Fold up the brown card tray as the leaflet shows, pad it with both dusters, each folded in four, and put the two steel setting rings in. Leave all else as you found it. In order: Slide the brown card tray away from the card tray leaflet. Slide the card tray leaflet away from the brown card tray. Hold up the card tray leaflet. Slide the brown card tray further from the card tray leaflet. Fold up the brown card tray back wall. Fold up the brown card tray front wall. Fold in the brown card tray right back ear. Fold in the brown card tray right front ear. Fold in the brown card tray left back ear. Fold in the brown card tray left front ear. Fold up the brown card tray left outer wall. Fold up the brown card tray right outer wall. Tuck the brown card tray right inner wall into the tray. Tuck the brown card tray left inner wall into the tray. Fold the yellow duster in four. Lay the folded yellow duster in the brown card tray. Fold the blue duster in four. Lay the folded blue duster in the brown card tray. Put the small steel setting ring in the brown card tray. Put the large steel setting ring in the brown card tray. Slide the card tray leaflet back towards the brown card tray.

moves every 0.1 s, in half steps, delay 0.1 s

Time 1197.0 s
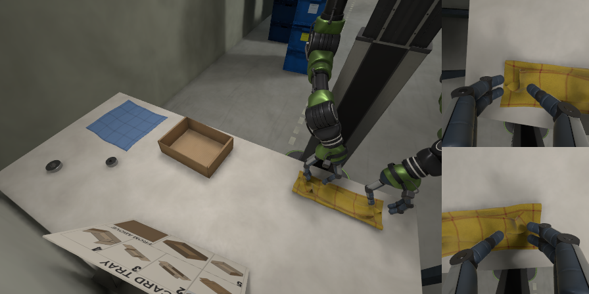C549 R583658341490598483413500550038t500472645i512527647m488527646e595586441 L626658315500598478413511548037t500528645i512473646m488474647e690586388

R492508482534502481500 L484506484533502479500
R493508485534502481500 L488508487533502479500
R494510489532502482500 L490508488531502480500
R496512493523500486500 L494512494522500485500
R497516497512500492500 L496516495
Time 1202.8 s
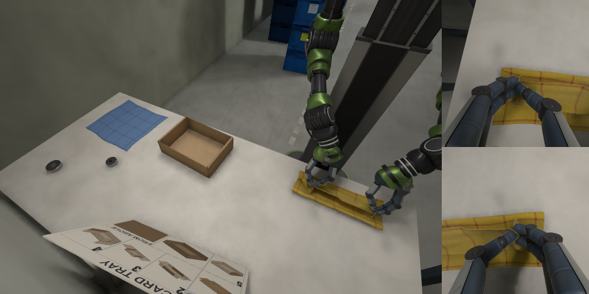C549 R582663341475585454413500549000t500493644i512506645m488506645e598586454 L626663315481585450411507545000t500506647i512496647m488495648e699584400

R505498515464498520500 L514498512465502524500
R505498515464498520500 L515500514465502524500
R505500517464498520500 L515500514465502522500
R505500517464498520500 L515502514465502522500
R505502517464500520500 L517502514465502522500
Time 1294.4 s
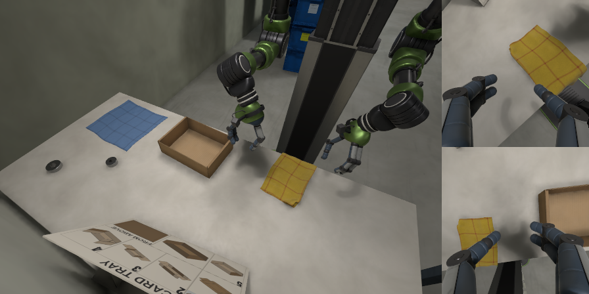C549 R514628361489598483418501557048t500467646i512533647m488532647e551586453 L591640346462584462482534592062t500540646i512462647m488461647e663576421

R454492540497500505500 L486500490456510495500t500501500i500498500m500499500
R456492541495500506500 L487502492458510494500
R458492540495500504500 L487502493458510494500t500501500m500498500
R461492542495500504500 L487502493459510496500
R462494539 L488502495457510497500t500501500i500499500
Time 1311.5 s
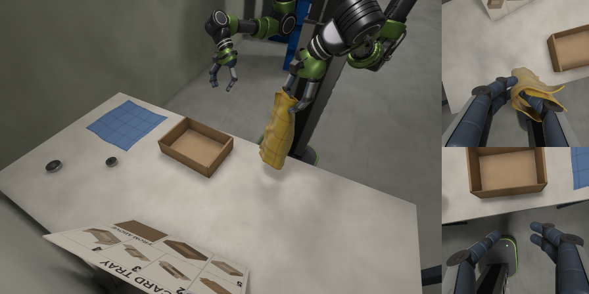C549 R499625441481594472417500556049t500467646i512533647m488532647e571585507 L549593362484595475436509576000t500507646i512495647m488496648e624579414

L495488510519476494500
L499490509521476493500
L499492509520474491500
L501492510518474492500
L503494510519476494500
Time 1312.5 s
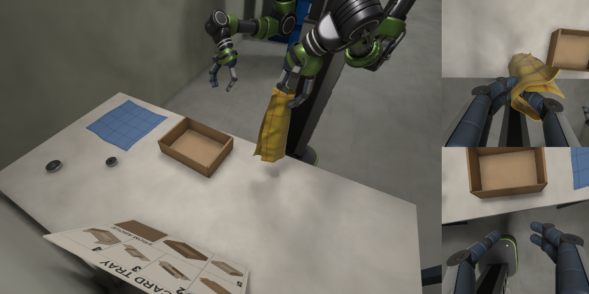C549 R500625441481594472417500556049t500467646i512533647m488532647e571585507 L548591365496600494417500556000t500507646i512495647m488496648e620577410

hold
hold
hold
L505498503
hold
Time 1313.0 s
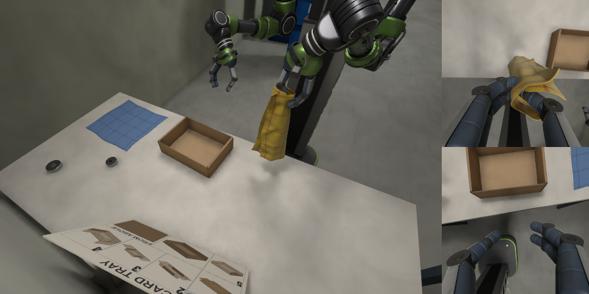C549 R499625441481594472417500556049t500467646i512533647m488532647e571585507 L548591365496600494417500556000t500507646i512495647m488496648e620577410

hold
hold
hold
hold
hold
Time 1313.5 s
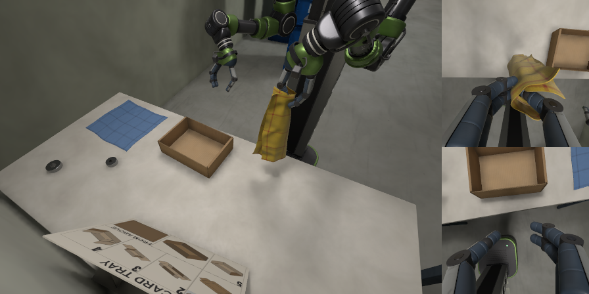C549 R499625441481594472417500556049t500467646i512533647m488532647e571585507 L549591365496600494417500557000t500507646i512495647m488496648e620577411

hold
hold
hold
hold
hold
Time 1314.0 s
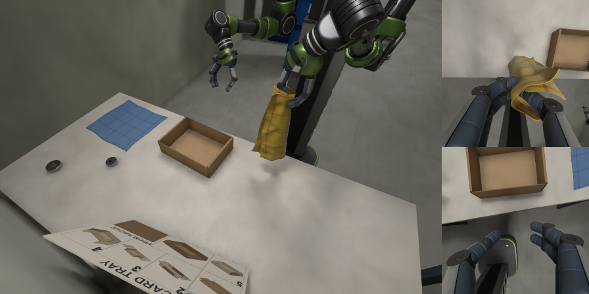C549 R499625441481594472417500556049t500467646i512533647m488532647e571585507 L549591365496600494418500557000t500507646i512495647m488496648e620577411

hold
hold
hold
hold
hold
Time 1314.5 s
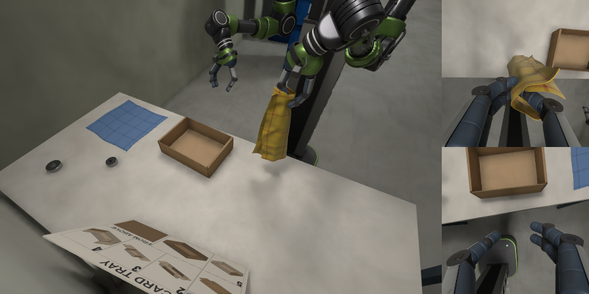C549 R499625441481594472417500556049t500467646i512533647m488532647e571585507 L549591365496600494418500557000t500507646i512495647m488496648e620577411

hold
hold
hold
hold
hold
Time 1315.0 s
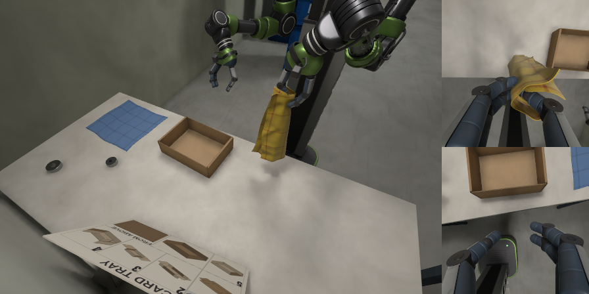C549 R499625441481594472417500556049t500467646i512533647m488532647e571585507 L549591365496600494418500557000t500507646i512495647m488496648e620577411

hold
hold
hold
hold
L506494498
L510486497
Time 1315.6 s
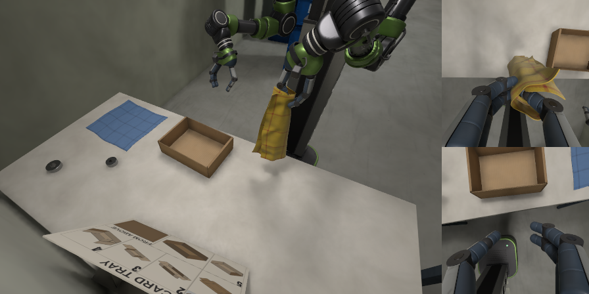C549 R499625441481594472417500556049t500467646i512533647m488532647e571585507 L549591365496600494418500557000t500507646i512495647m488496648e620577411

L513482494
L513480494
hold
L506492498
hold
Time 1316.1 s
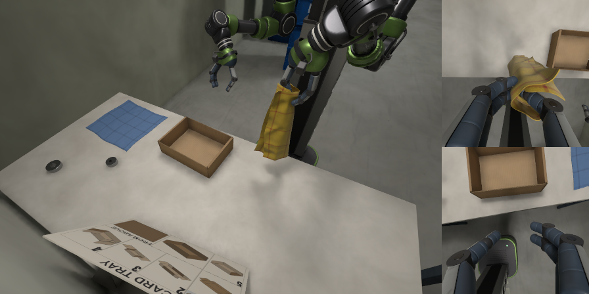C549 R499625441481594472417500556049t500467646i512533647m488532647e571585507 L550588364496600494418500557000t500507646i512495647m488496648e620577409

hold
hold
B500498500
B503492500
B506481500
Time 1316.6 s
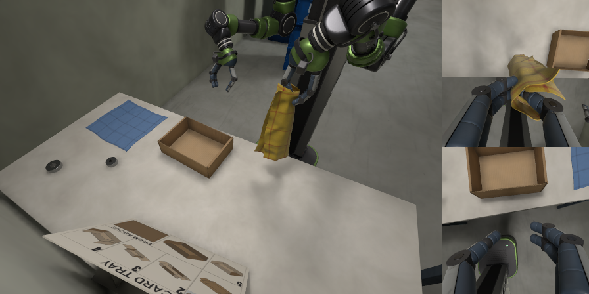C549 R499625441481594472417500556049t500467646i512533647m488532647e569585507 L550587364496600494418500557000t500507646i512495647m488496648e619577410

L497500503 B510470500
B513459499
B516450499
B518444499
B519440500
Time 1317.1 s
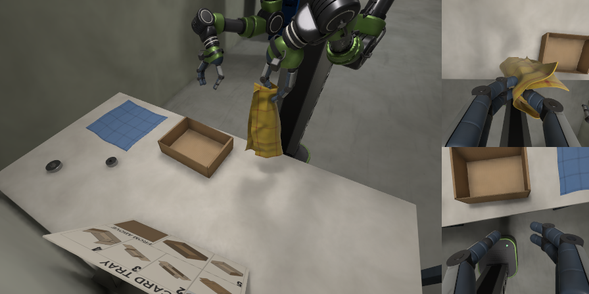C549 R479625447481594472417500556049t500467646i512533647m488532647e547585514 L530588370496600494418500557000t500507646i512495647m488496648e596577416

B519438499
B519438499
B519440499
B518445500
B516451500
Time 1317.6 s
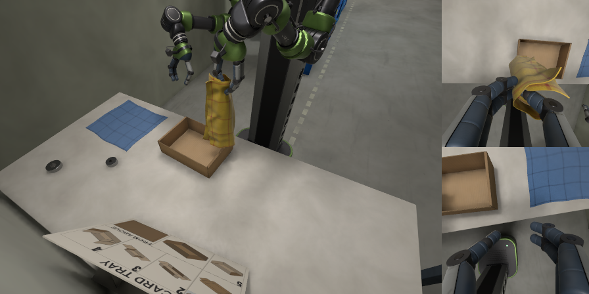C549 R447625457481594472418500557049t500467646i512533647m488532647e515585524 L497588380496600494418500557000t500507646i512495647m488496648e564577426

B513460499
B509469499
B506481500
B503492500
hold
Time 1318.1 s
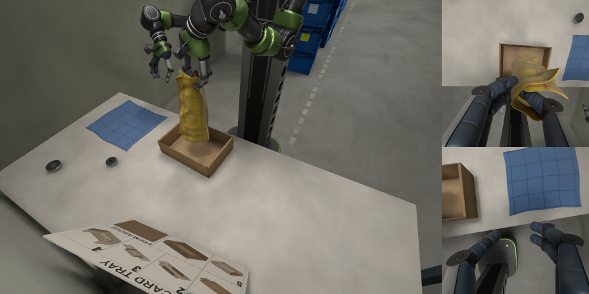C549 R429625463481594472418501557049t500467646i512533647m488532647e502585529 L480588386497600494418501557000t500507646i512495647m488496648e550577430

hold
hold
hold
hold
hold
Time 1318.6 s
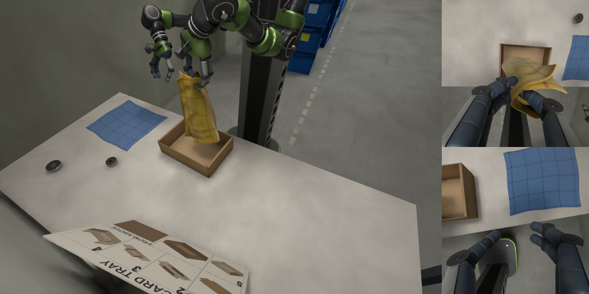C549 R430625462481594472418500557049t500467646i512533647m488532647e501585528 L481588385496600494418500557000t500507646i512495647m488496648e550577430

hold
hold
hold
L504510499
L504522499502500499500
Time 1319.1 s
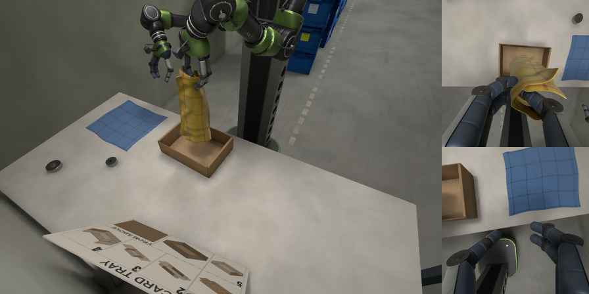C549 R430625462481594472418500557049t500467646i512533647m488532647e501585528 L481588385496600494418500557000t500507646i512495647m488496648e550577430

L506534498
L507540496504500499500
L507544496504498499500
L509548495503498497500
L509548495503500497500
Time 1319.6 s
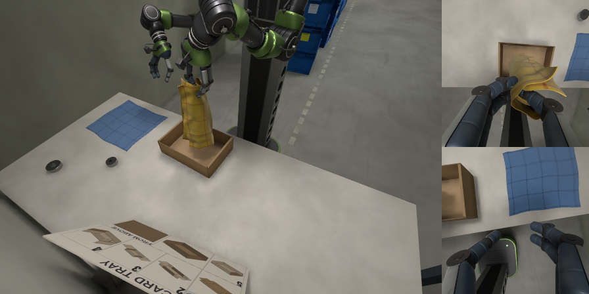C549 R430625462481594472418500557049t500467646i512533647m488532647e501585528 L481596384497600496418500557000t500507646i512495647m488496648e553578432

L509546495
L507540496502500499500
L506534498502498499500
L504520499
hold
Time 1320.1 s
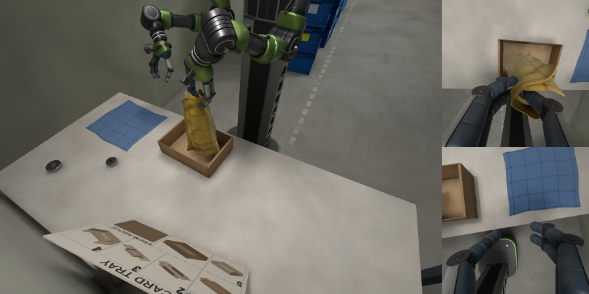C549 R430625462481594472418500557049t500467646i512533647m488532647e501585528 L483605383499600498417500556000t500507646i512495647m488496648e555579433

L503502501
hold
hold
hold
L504510499502500499500
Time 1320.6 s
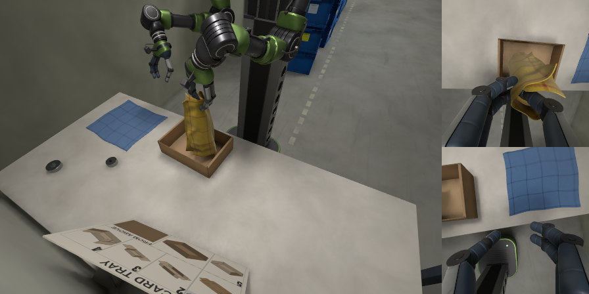C549 R430625462481594472418500557049t500467646i512533647m488532647e501585528 L483606383499600498417500556000t500507646i512495647m488496648e555579433

L506522498
L506530498
L503530501502500499500
L495526506
L487524512
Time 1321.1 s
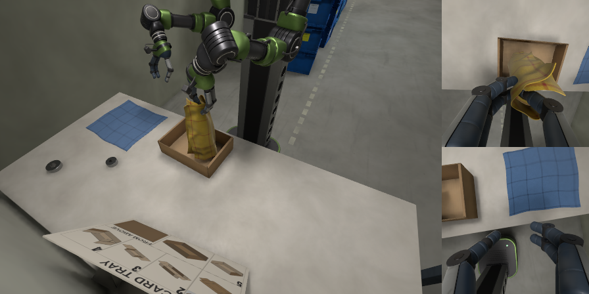C549 R430625462481594472418500557049t500467646i512533647m488532647e501585528 L483611383499600500417500556000t500507646i512495647m488496648e556579433

L475522520
L465520528
L458520532
L456522535
L456524533
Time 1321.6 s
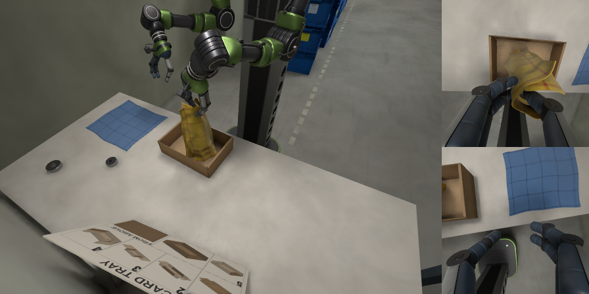C549 R430625462481594472418500557049t500467646i512533647m488532647e501585528 L476616388500600500417500556000t500507646i512495647m488496648e553579435

L458528532
L456532533
L458534534
L460534532
L461536529
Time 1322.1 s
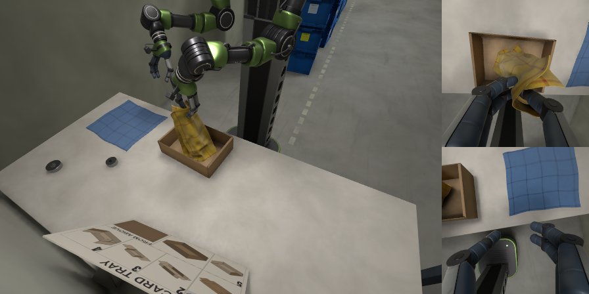C549 R430625462481594472418500557049t500467646i512533647m488532647e501585528 L466623395500600500417500556000t500507646i512495647m488496648e549578436

L466536525
L470534524
L473532521
L475532520
L476532518
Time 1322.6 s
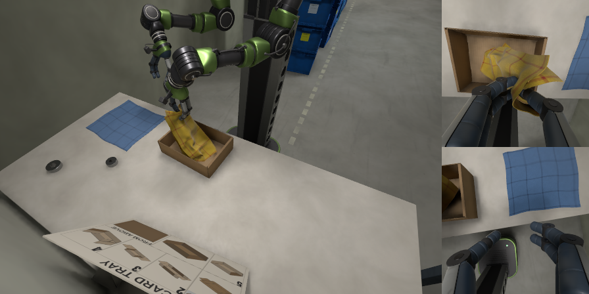C549 R430625462481594472418500557049t500467646i512533647m488532647e501585528 L459631400500600500417500556000t500507646i512495647m488496648e546577437

L480532517
L482532516
L487530512
L492520509500500500500
hold
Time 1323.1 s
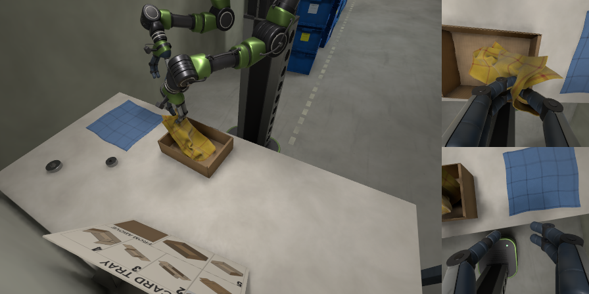C549 R430625462481594472418500557049t500467646i512533647m488532647e501585528 L454638403500600500417500556000t500507646i512495647m488496648e543576437

hold
hold
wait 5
L495498506
L488496510
L481494514
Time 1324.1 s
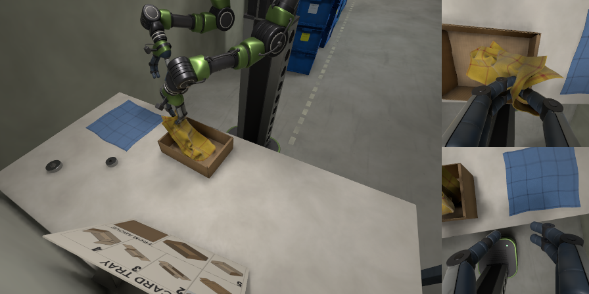C549 R430625462481594472418500557049t500467646i512533647m488532647e501585528 L453639403500600500417500556000t500507646i512495647m488496648e542575437

L478494517
L475494520
L471492522
L469490522
L469492522
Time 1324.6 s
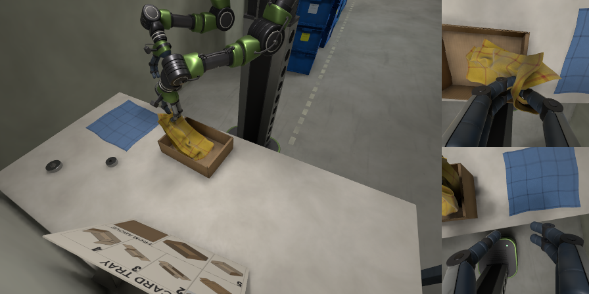C549 R430625462481594472418500557049t500467646i512533647m488532647e501585528 L448638407500600500417500556000t500507646i512495647m488496648e538574437

L469492522
L469492522
L471492522
L475492520
L478492517
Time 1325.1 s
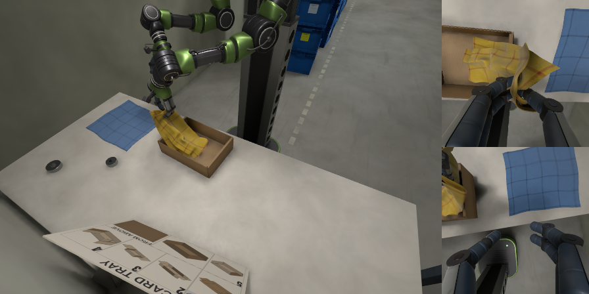C549 R430625462481594472418500557049t500467646i512533647m488532647e501585528 L440637412500600500417500556000t500507646i512495647m488496648e533571438

L483494514
L488496510
hold
L501498502
hold
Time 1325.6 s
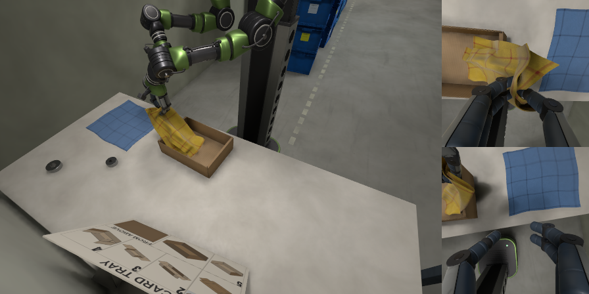C549 R430625462481594472418500557049t500467646i512533647m488532647e501585528 L437636414500600500417500556000t500507646i512495647m488496648e531569438

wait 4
L513504494
L521510487
L528514483
L530514482
L530514482
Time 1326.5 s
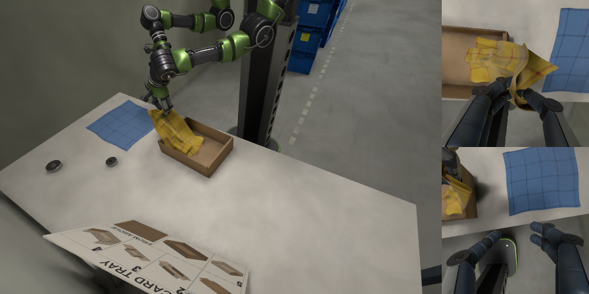C549 R430625462481594472418500557049t500467646i512533647m488532647e501585528 L440638412500600500417500556000t500507646i512495647m488496648e533571437

L530514482
L530512482
L530512482
L530512482
L528512483
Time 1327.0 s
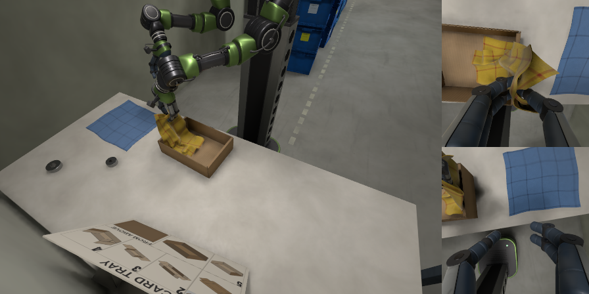C549 R430625462481594472418500557049t500467646i512533647m488532647e501585528 L446641408500600500417500556000t500507646i512495647m488496648e538573437

L528510483
L530510482
L530508482
L527508485
L519504488
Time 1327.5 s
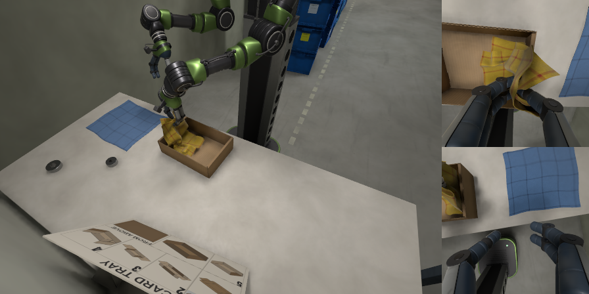C549 R430625462481594472418500557049t500467646i512533647m488532647e501585528 L452644404500600500417500556000t500507646i512495647m488496648e541575437

L511502494
hold
hold
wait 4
Rt500497500i500502500m500503500
Rt500487502i500512502m500513502
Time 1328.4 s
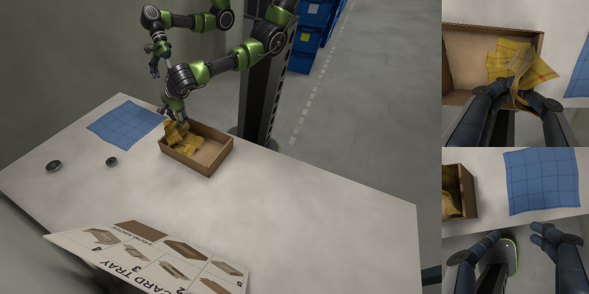C549 R430625462481594472418500557050t500466646i512533647m488532647e501585528 L454644403500600500417500556000t500507646i512495647m488496648e542575437

Rt500474503i500527503m500524503
Rt500467501i500531501m500535500
Rt500472497i500528497m500526498
Rt500483496i500517496m500518496
hold
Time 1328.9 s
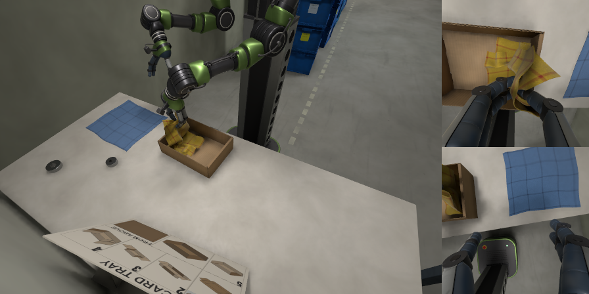C549 R430625462481594472418500557121t500430647i512568648m488568648e501585528 L454644403500600500417500556000t500507646i512495647m488496648e542575437

hold
Rt500499500
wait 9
L503494501
L508476498
L515454493
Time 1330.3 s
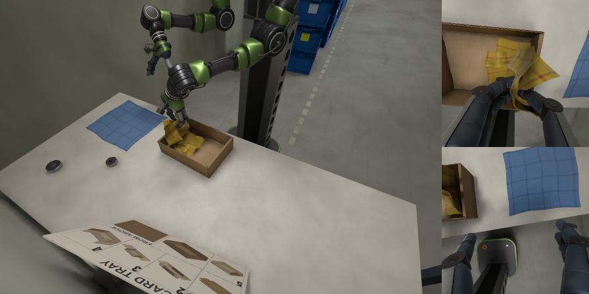C549 R430625462481594472418500557126t500425645i512574646m488574646e501585528 L454643403500600500417500556000t500507646i512495647m488496648e542575437

L518436490
L518430490
L515428489
L514428491
L511428494
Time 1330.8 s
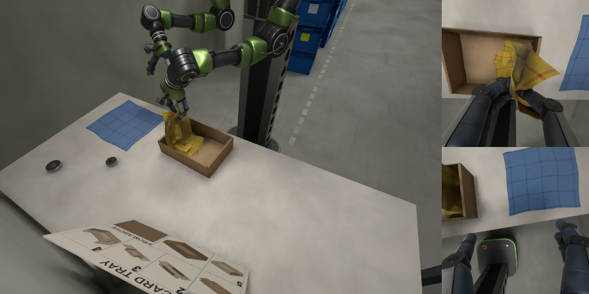C549 R430625462481594472418500557126t500425645i512574646m488574646e501585528 L457629401500600500417500556000t500507646i512495647m488496648e545577437

L508428498
L506428500498500501500
L504428501
L503428501497500503500
L501426502497500503500
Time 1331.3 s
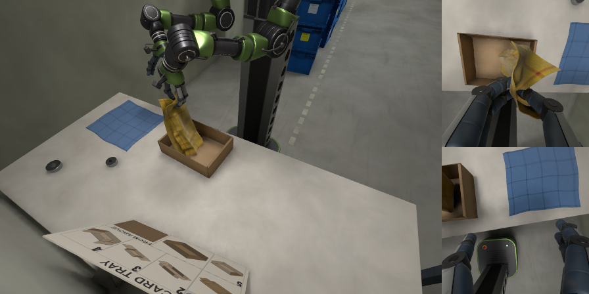C549 R430625462481594472418500557126t500425645i512574646m488574646e501585528 L458615400499600499417500556000t500507646i512495647m488496648e545576436

L501426502495500504500
L501426502495500504500
L501426502495500504500
L499426503
L499424504496500501500
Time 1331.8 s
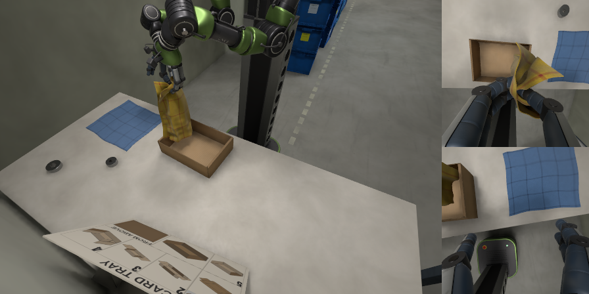C549 R430625462481594472418500557126t500425645i512574646m488574646e501585528 L457597400496600495417500556000t500507646i512495647m488496648e542575435

L497428505494500502500
L499448503
hold
hold
L503498501
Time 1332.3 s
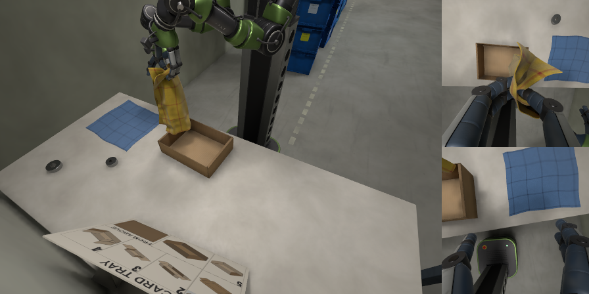C549 R430625462481594472418500557126t500425645i512574646m488574646e501585528 L457588401495600492417500556000t500507646i512495647m488496648e539573434

hold
hold
B501504500
B502512500
B504522500
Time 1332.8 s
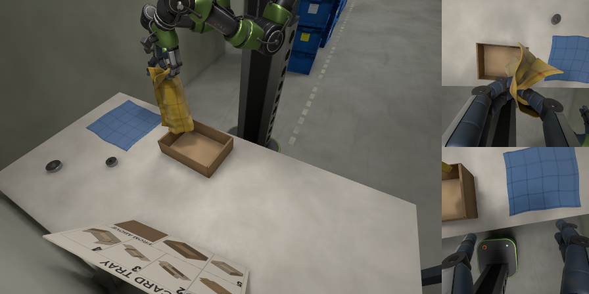C549 R431625461481594472418501557126t500425645i512574646m488574646e503585527 L457588400496600492417501556000t500507646i512495647m488496648e540573433

B506532500
B508541500
B510550500
B511557500
B512562500
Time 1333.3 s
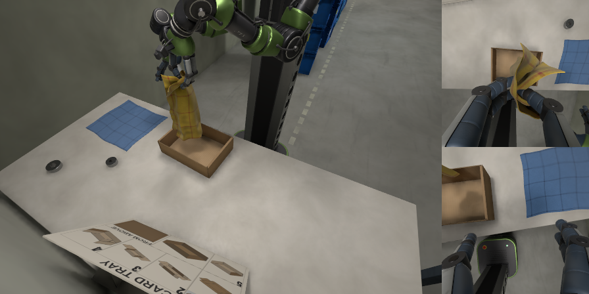C549 R447625444481594472418500557126t500425645i512574646m488574646e519585510 L474588383495600492417500556000t500507646i512495647m488496648e557573416

B513565500
B513568500
B513569500
B513568500
B513566500
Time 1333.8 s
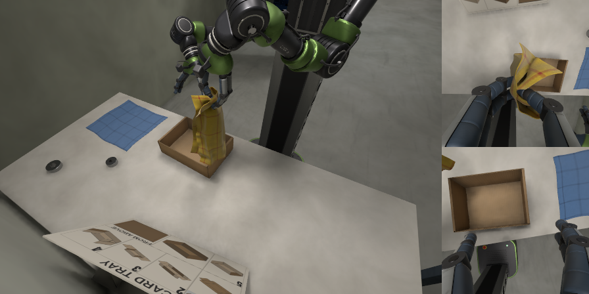C549 R473625418481594472418500557126t500425645i512574646m488574646e544585484 L500588357495600492417500556000t500507646i512495647m488496648e582573390

B512562501
B511557501
B510551500
L497498505500500500500 B508543500
B506534500
